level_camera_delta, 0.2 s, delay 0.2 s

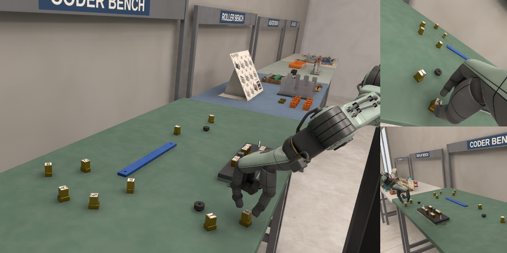R 174 410 721, -5 100 3, -77 -6 64, 11, tips 20 35 149, 21 78 150, 8 52 90, -13 48 79. Base. Camera 1323, 3 31 95, 100 -9 0

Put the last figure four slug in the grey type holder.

R501520500501500500489t500508498i501492498m500500499r500500500 B500500500
